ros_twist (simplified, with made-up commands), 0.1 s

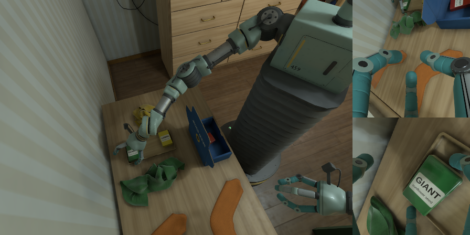R 696 -487 40, 47 -33 -82, -67 47 -57, 114, tips 0 -65 146, 56 33 146, -56 32 147. L 537 107 310, 21 -82 -53, -97 -12 -19, 30, tips 0 23 147, 20 -12 147, -20 -11 146. Base. Camera 829 -74 935, -42 -33 -85, -60 80 -1

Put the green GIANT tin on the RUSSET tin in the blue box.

right_twist: {linear: {x: 0.000, y: 0.000, z: 0.000}, angular: {x: 0.00, y: 0.00, z: 0.00}}
right_gripper: {position: 0.114}
right_thumb: {thumb_x: 0.000, thumb_y: 0.000, thumb_z: 0.000}
right_index: {index_x: 0.000, index_y: 0.000, index_z: 0.000}
right_middle: {middle_x: 0.000, middle_y: 0.000, middle_z: 0.000}
left_twist: {linear: {x: 0.000, y: 0.000, z: 0.000}, angular: {x: 0.00, y: 0.00, z: 0.00}}
left_gripper: {position: 0.031}
left_thumb: {thumb_x: 0.000, thumb_y: 0.000, thumb_z: 0.000}
left_index: {index_x: 0.000, index_y: 0.000, index_z: 0.000}
left_middle: {middle_x: 0.000, middle_y: 0.000, middle_z: 0.000}
cmd_vel: {linear: {x: 0.000, y: 0.000}, angular: {z: 0.00}}
